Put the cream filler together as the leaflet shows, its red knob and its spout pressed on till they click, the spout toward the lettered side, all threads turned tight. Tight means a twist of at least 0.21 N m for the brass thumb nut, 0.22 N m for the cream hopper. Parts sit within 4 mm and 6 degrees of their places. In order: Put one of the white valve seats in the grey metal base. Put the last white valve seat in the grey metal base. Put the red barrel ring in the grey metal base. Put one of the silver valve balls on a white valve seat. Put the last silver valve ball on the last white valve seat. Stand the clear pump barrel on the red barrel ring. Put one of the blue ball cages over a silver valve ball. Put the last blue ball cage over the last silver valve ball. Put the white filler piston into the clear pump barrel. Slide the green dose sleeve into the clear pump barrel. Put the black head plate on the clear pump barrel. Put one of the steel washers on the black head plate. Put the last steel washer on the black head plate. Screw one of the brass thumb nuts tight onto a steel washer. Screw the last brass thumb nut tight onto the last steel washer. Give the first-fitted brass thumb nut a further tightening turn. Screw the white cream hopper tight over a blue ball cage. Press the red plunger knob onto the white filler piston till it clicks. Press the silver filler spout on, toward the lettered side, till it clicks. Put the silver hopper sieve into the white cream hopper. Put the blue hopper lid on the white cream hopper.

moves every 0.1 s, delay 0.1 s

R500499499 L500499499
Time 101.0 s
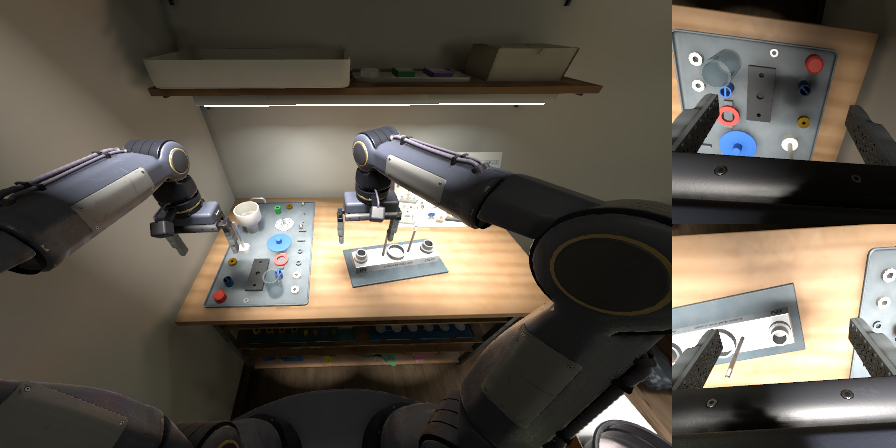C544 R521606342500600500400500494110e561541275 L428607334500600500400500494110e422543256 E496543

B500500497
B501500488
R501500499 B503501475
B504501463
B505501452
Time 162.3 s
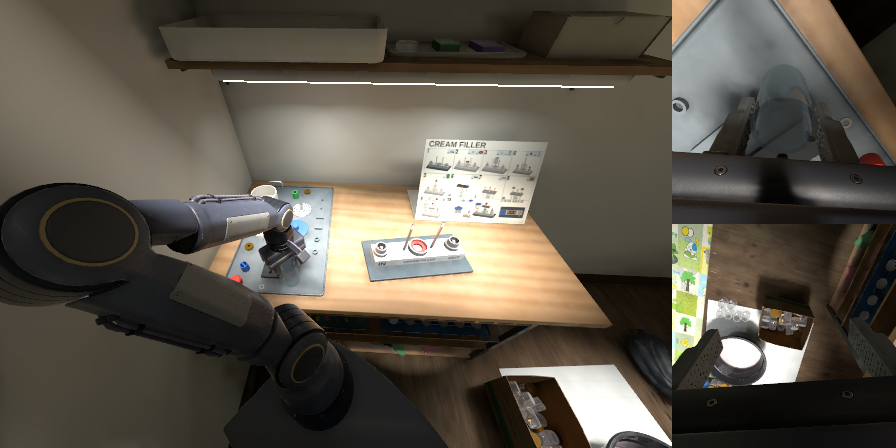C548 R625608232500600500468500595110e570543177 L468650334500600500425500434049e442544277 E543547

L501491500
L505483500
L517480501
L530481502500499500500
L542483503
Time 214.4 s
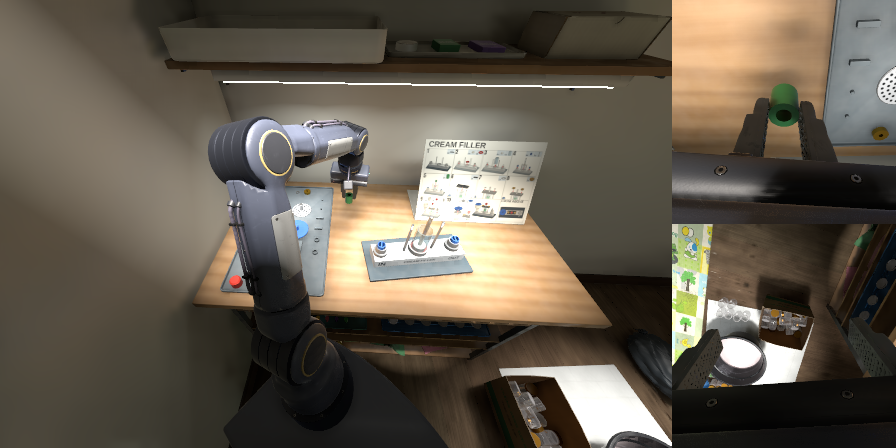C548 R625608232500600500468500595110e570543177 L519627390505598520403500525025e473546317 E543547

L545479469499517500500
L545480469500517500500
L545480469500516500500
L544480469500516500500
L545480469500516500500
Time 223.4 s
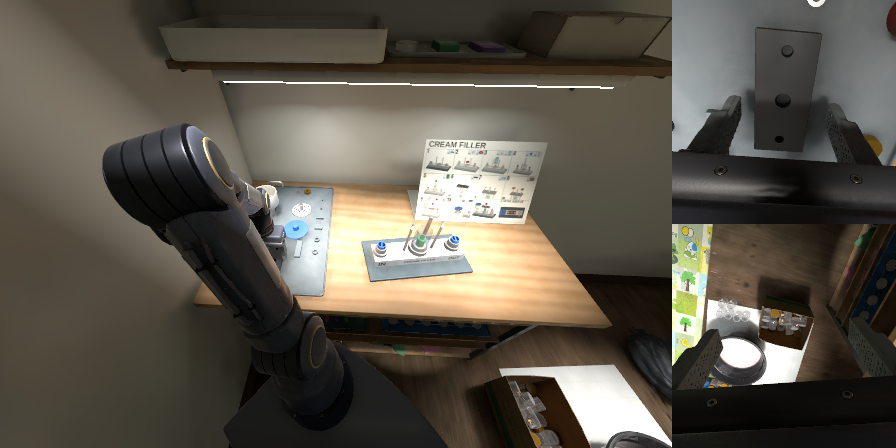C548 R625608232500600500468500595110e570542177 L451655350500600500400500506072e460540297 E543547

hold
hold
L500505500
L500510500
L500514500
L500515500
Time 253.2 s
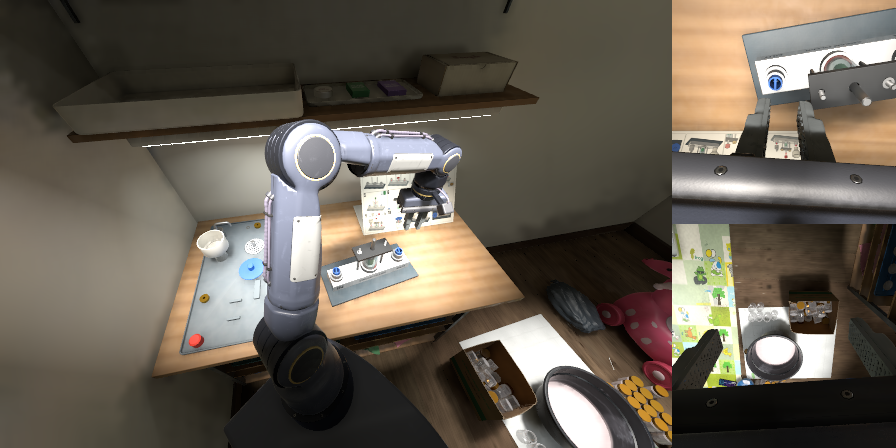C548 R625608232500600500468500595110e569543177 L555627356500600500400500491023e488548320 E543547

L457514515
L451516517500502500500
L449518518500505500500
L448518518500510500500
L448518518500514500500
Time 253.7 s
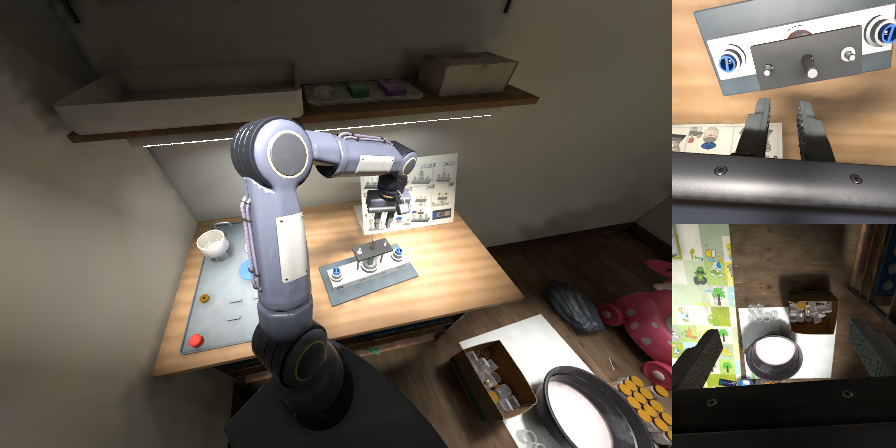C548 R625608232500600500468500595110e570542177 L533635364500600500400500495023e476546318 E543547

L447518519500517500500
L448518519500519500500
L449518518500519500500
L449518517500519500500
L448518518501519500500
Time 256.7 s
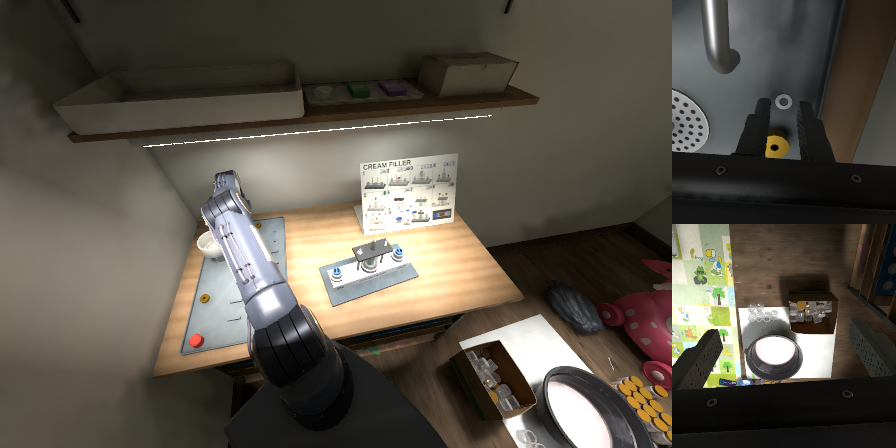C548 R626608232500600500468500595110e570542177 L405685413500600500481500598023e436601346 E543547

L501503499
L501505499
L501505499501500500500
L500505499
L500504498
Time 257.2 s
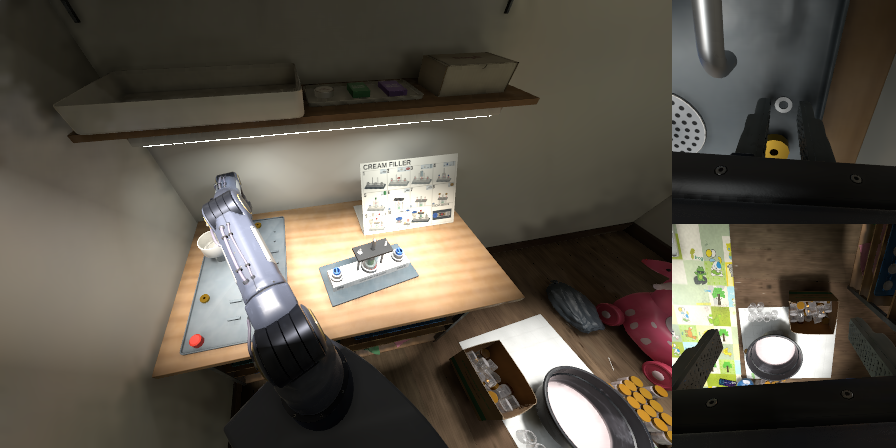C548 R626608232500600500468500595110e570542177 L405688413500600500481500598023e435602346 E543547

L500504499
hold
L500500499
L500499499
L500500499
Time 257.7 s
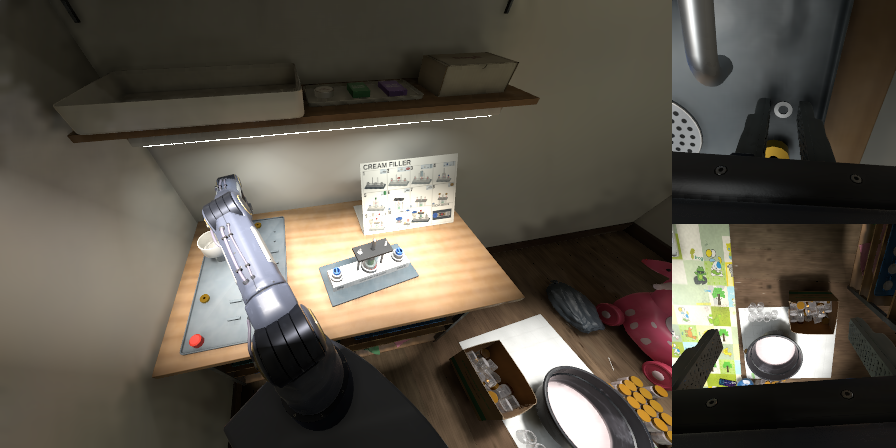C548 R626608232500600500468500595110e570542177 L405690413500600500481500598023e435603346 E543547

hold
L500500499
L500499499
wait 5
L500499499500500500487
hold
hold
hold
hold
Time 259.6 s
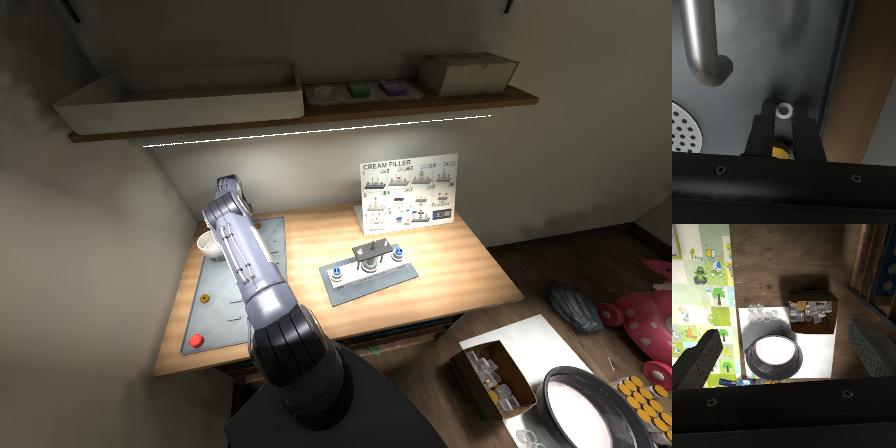C548 R626608232500600500468500595110e570542177 L405690413500600500481500598014e435604346 E543547

hold
hold
hold
L501499498
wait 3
L502490498
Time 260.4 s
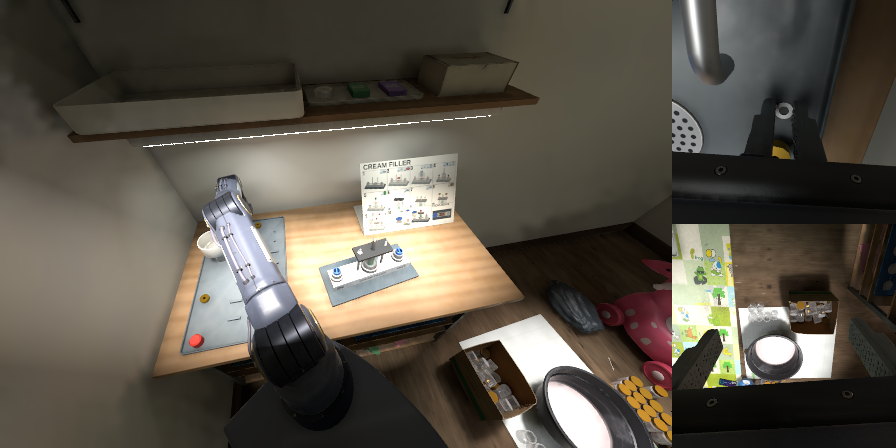C548 R626608232500600500468500595110e570542177 L406690413500600500481500598014e435603346 E543547

L506481497
L518475493
L532476488
L544477484
L549479482500499500500
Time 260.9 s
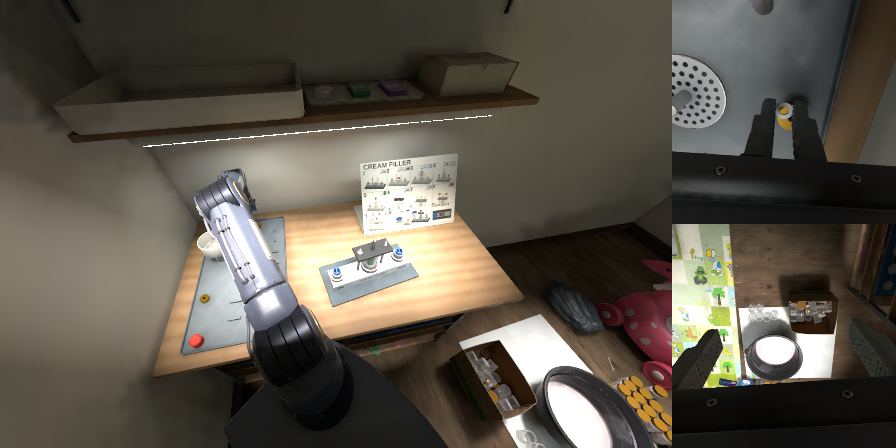C548 R626608232500600500468500595110e570542177 L417680409500600500481500598014e439586342 E543547

L552480481
L553481481500498500500
L552483482
L553483482499498500500
L552484484499498500500
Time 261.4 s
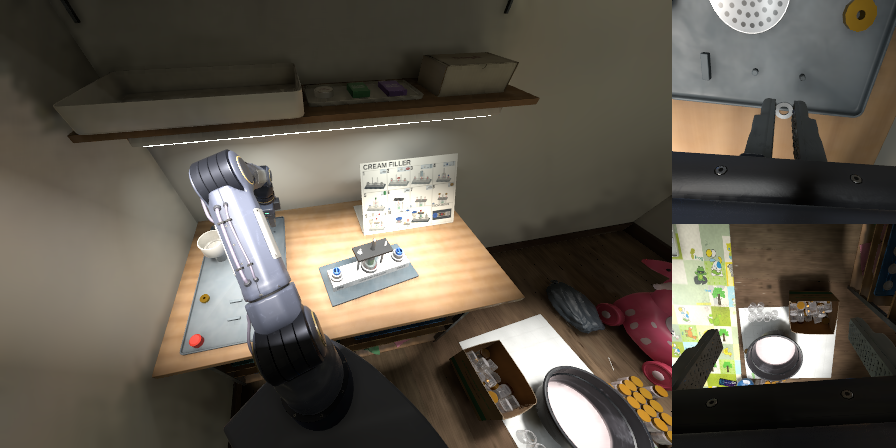C548 R626608232500600500468500595110e570542177 L444671400499600501478499598014e450567335 E543547

L554484485500498499500
L554484486500498499500
L554483486
L554483488500498500500
L554483488500498500500
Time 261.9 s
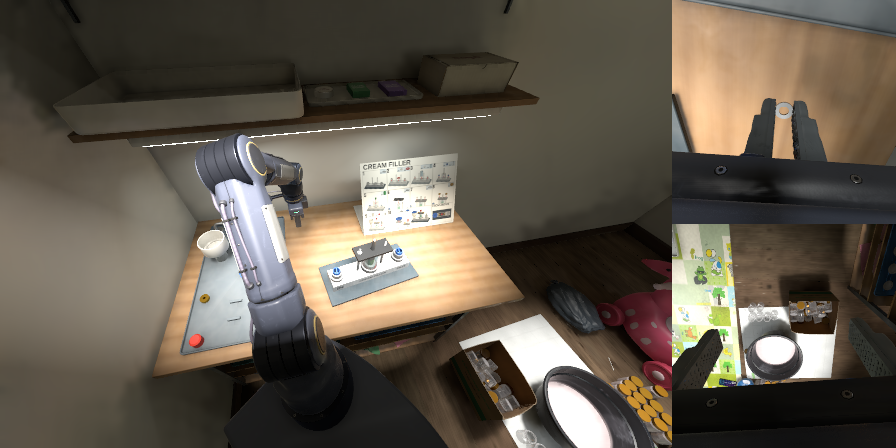C548 R626609232500600500468500595110e570542177 L472662393500600501475499597014e460558330 E543547

L554484487499498500500
L553484486499498500500
L553484484500498499500
L552485482500498499500
L551485479500498500500
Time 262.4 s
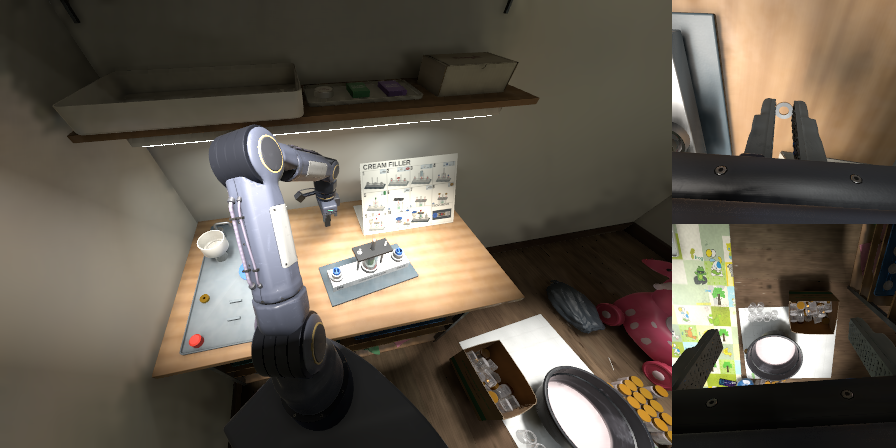C548 R625609232500600500468500595110e570542177 L500655386500600500471500596014e468553328 E543547

L551485476500498500500
L549486473
L548486471500498499500
L547487470e512497498
L546488470500498500500
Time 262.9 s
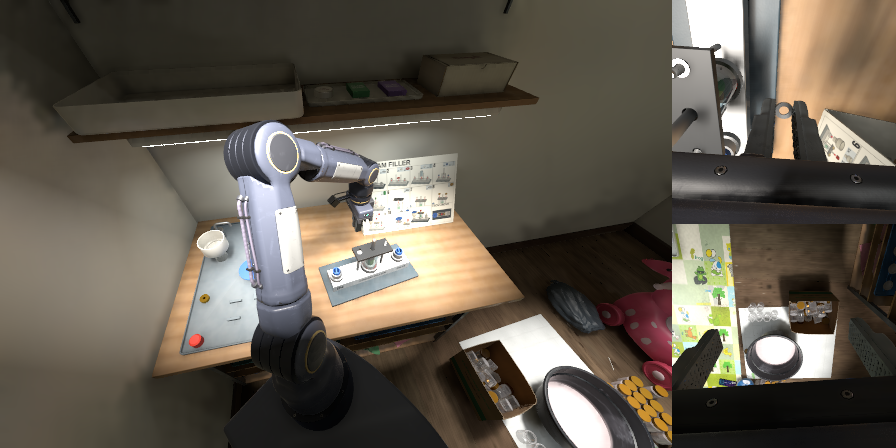C548 R625609232500600500468500595110e570543177 L525647372500600501468500595014e475550325 E543547

L543490470
L540492471
L528497479
L519501486
L508502493
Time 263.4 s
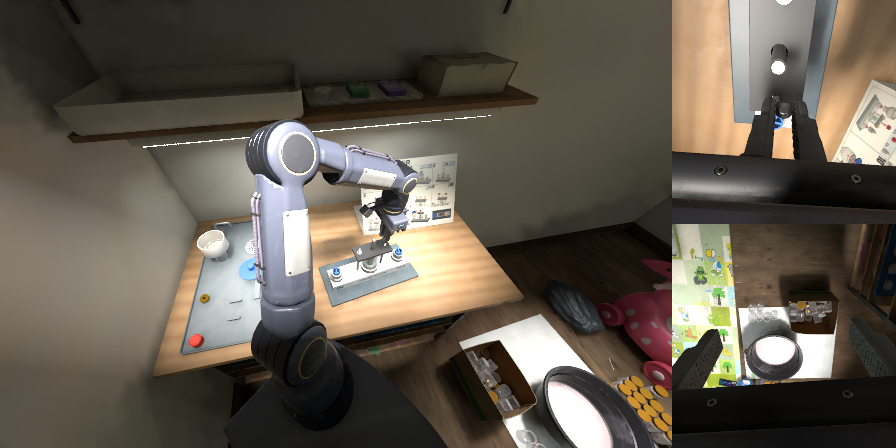C548 R625609232500600500468500595110e569542177 L543645360500600501467499594014e482550325 E543547

hold
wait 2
L499499500
hold
L498499501
hold
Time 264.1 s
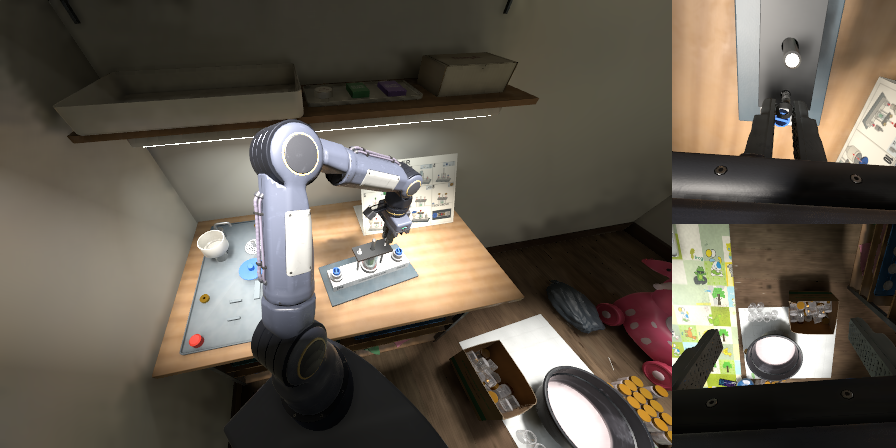C548 R625609232500600500468500595110e569542177 L544645359500600500467500594014e483550325 E543547

hold
hold
L499501499
L500503500
L500504501
L500504501
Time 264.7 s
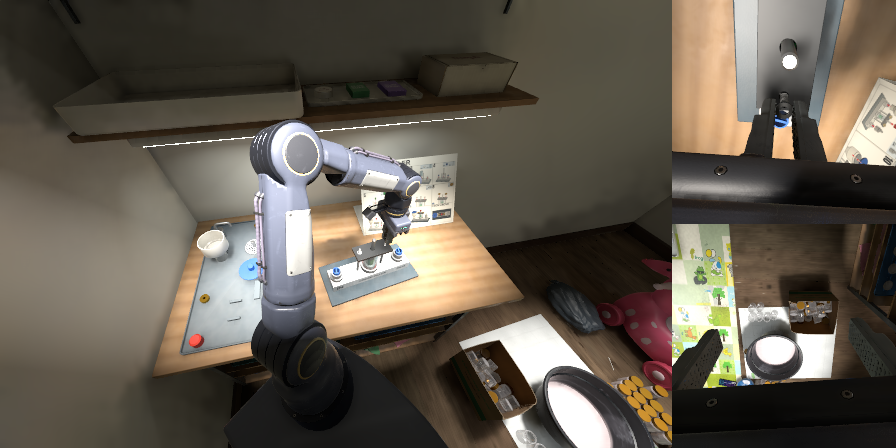C548 R625609232500600500468500595110e570542177 L544646360500600500467500594014e483551326 E543547

L499504500
hold
L499501499
L499501499
L499502499
L499499499
hold
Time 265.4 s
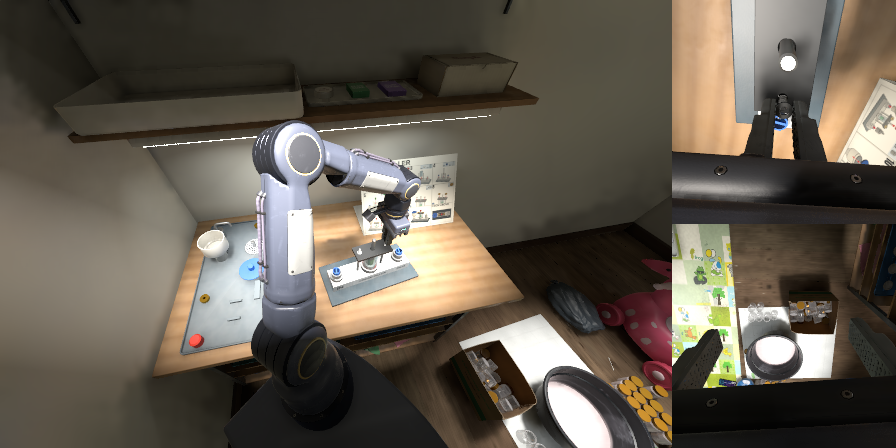C548 R625609232500600500468500595110e569542177 L544648360500600500467500594014e484551326 E543547

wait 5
L499500500
L499501500
hold
hold
hold
L499501499
hold
hold
L500501499
hold
L499501500
hold
hold
hold
L499503499
L499506499
L499499499
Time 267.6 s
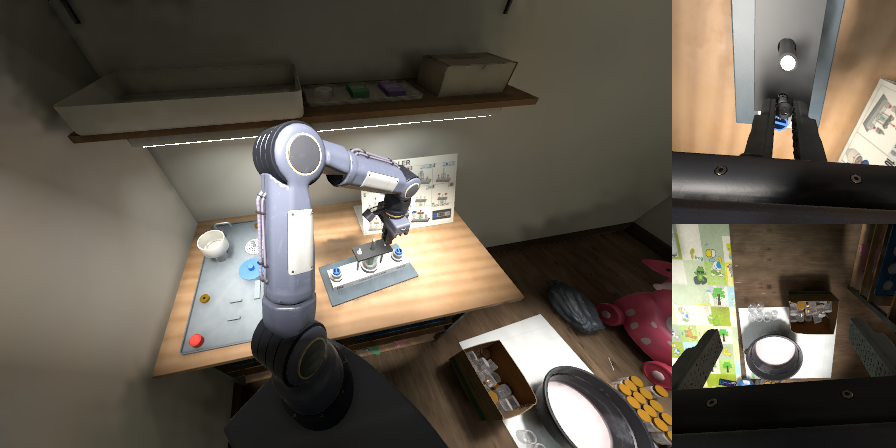C548 R625609232500600500468500595110e570542177 L544648360500600501467499594014e484551327 E543547

hold
hold
hold
hold
hold
L499499500500500499500
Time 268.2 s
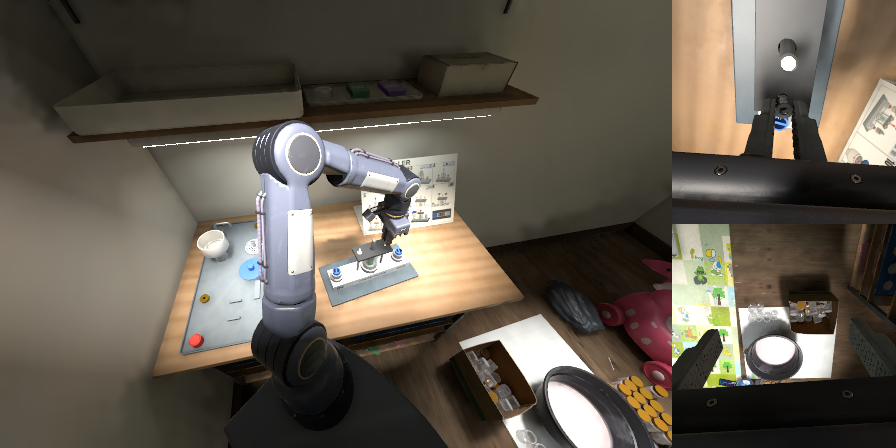C548 R625609232500600500468500595110e570543177 L544648360500600500467500594014e484551326 E543547

L498499500501500495500
L498498500503500492500
L498498499503500494500
hold
hold
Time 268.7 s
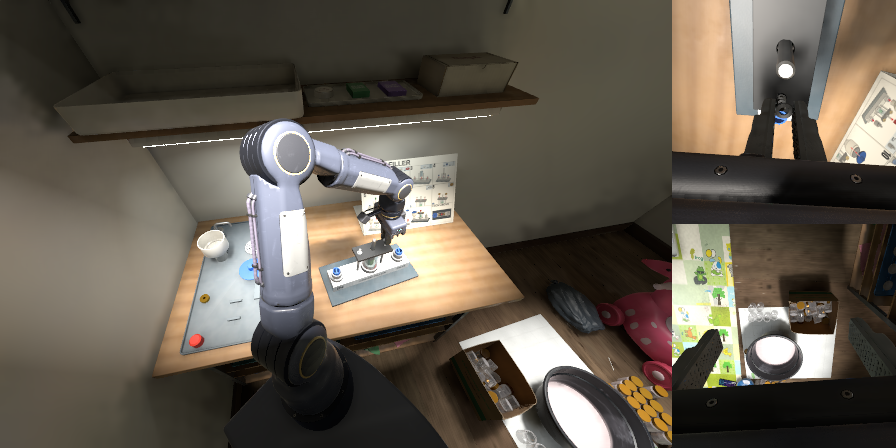C548 R625609232500600500468500595110e570542177 L543647360508600503467499594014e480550324 E543547

L500501500
hold
L499501499
L499503499
L500505500
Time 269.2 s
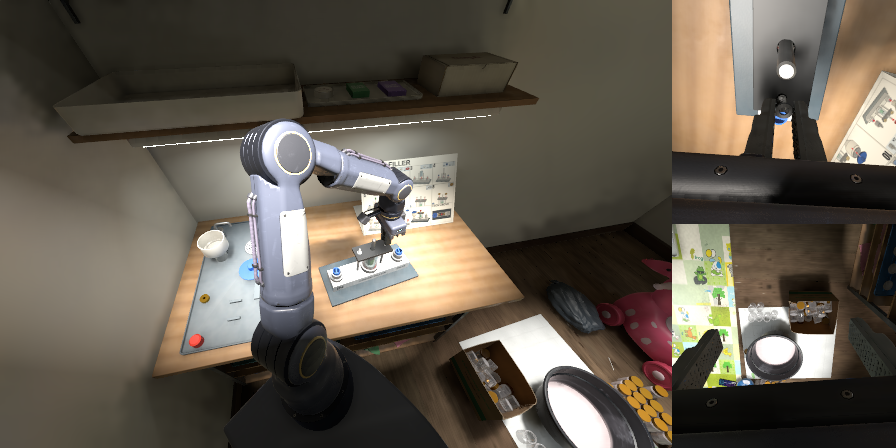C548 R625609232500600500468500595110e570543177 L543648360508600503467499594014e480550324 E543547

L499499499
L499499500
hold
hold
hold
hold
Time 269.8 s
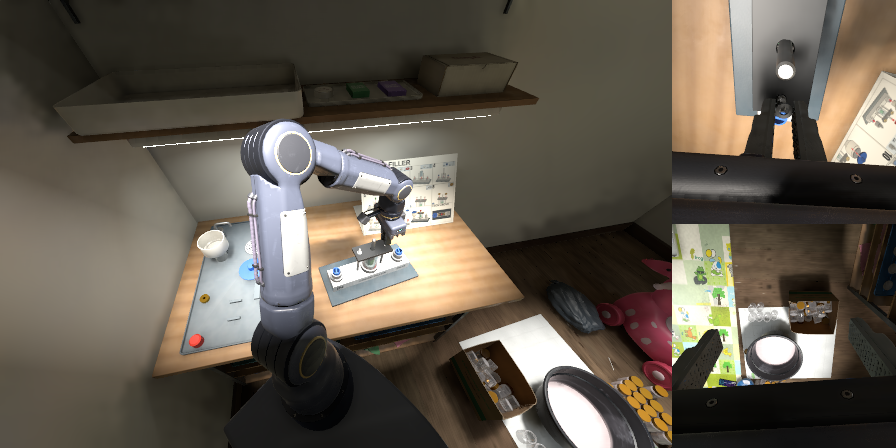C548 R625609232500600500468500595110e570543177 L543648360508600503467499594014e480550324 E543547

hold
L500500499500500498500
L499501498501500496500
hold
L498501497
hold
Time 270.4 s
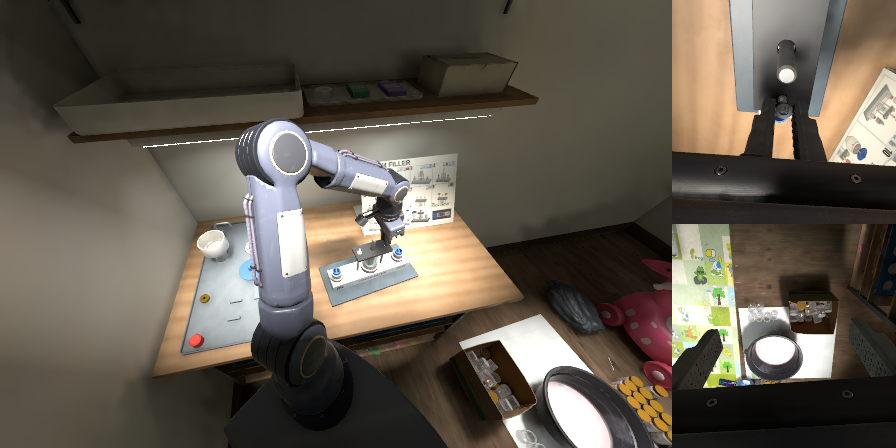C548 R625609232500600500468500595110e570543177 L543648360511599504467500594014e479549323 E543547

L500500499
L501499500
L501499501
L500499501500500499500
L499499501
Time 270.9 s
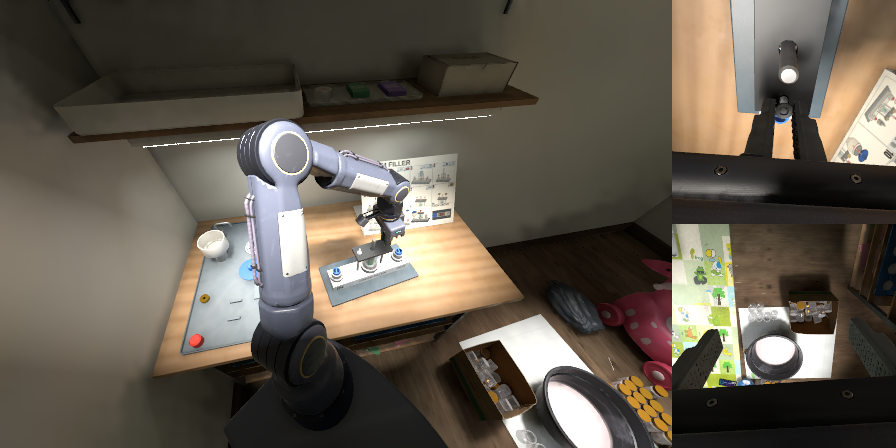C548 R625609232500600500468500595110e570542177 L543648360511599504467500594014e479549324 E543547

hold
L498499501
L498499500
L499499500
L499501500
L499503500
L499505500
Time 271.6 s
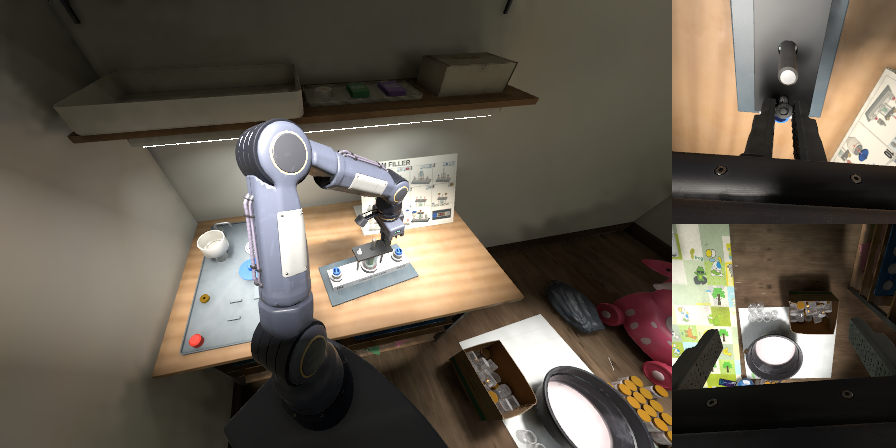C548 R625609232500600500468500595110e570543177 L543649360512599504467500594014e479550324 E543547

L499506500
L499505500
L499503500
hold
hold
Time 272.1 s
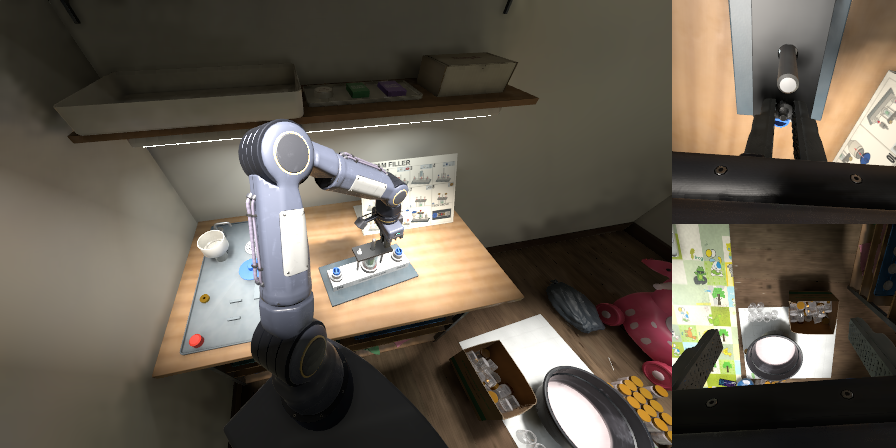C548 R625609232500600500468500595110e570542177 L543651360512599504467500594014e479550325 E543547

L499500500501500500510
L499500500501500500509
hold
hold
hold
hold
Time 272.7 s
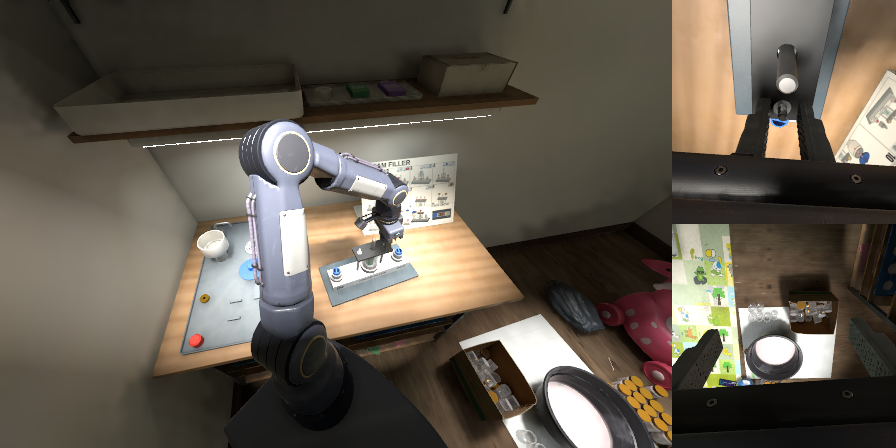C548 R625609232500600500468500595110e570542177 L543651360512599505467500594023e479550325 E543547

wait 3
L499498499
L499491499
L498484501
L490483507
L481489515500499500524
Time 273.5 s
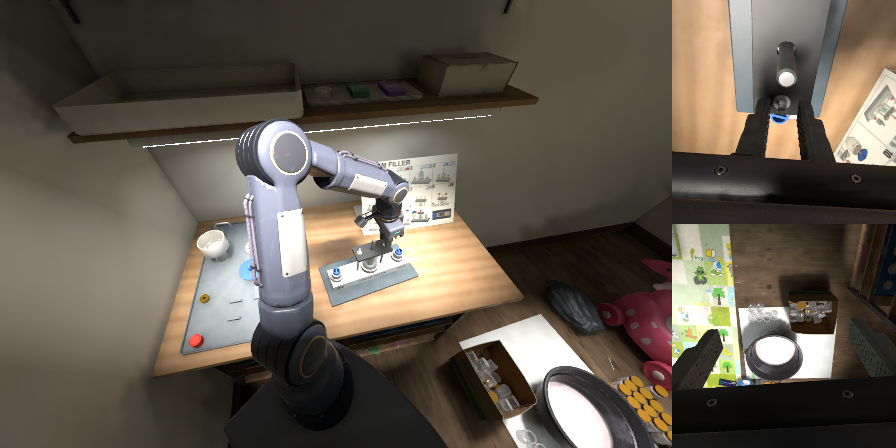C548 R625609232500600500468500595110e569543177 L543647360512599505467499594023e477549322 E543547

L469496524
L462501530500497500500
L456505533499492500500
L456507533499486501500
L455508533500481502500
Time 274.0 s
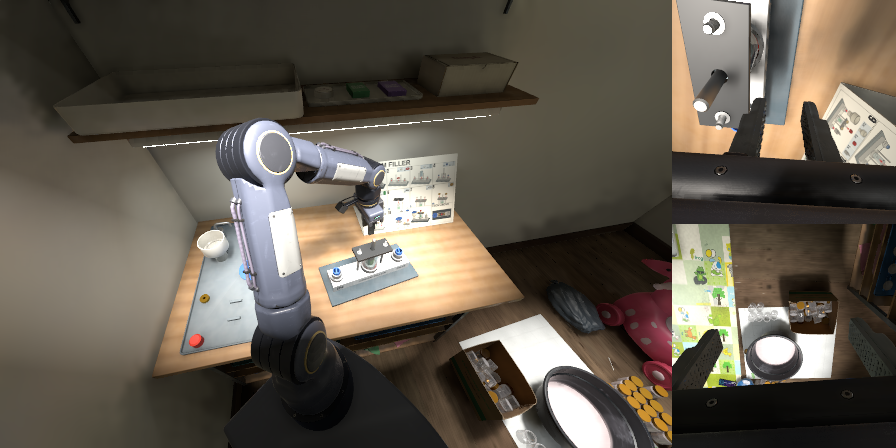C548 R625609232500600500468500595110e570542177 L525647374511599505459500591044e471549323 E543547

L454508533500478502500
L455509531499478501500
L454510530499477501500
L453510528499477501500
L451511526499476502500
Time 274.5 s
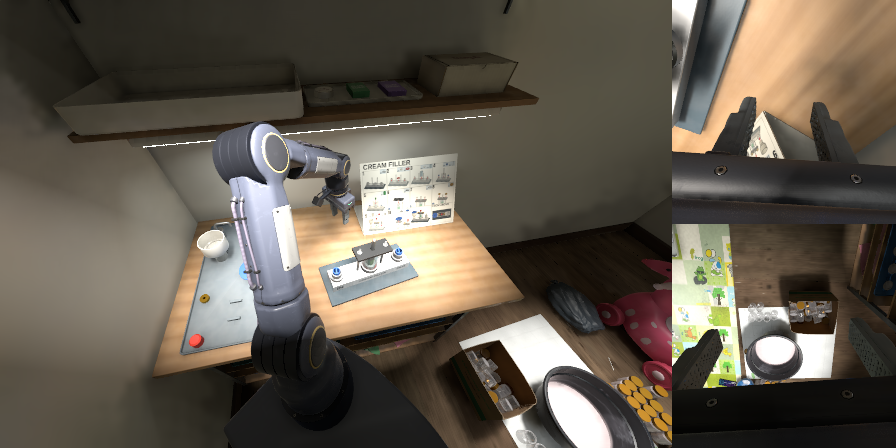C548 R625609232500600500468500595110e570542177 L502652391507600506427500568047e469553328 E543547

L450511523499477501500
L449512519499477501500
L447513514499477501500
L448514508499477501500
L447514505499477501500
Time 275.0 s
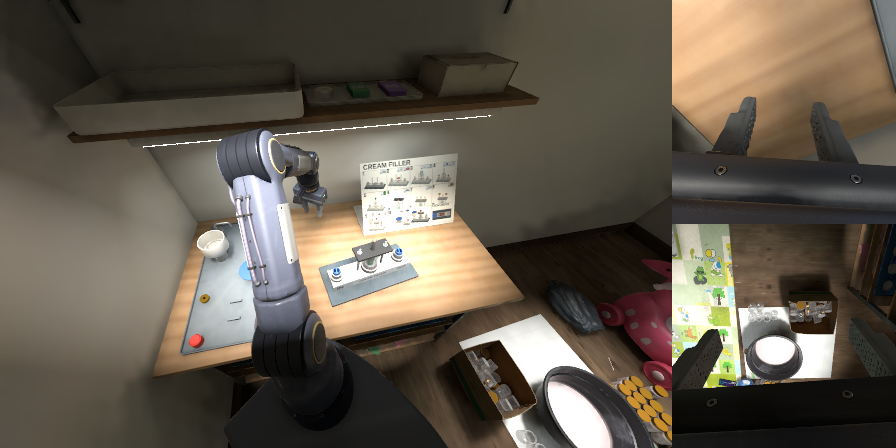C548 R625609232500600500468500595110e570542177 L475659402502600505405500533047e465559333 E543547

L448515503499477500500
L447517505498477500500
L448517507498477500500e484520513
L447518509498477500500
L449517509499477500500
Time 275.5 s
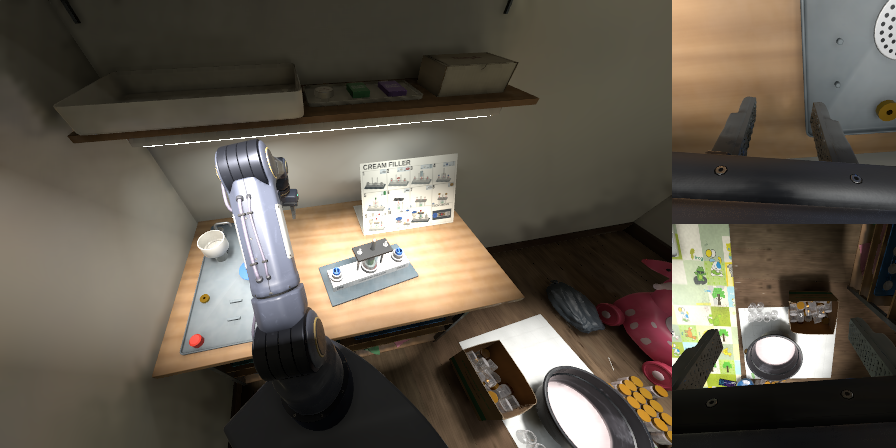C548 R626609232500600500468500595110e570542177 L448667405500600502400500491047e458568339 E543547

L449518511499478500500
L450519512499479500500
L453520512499485500500
L459519511500490500500
L471515508
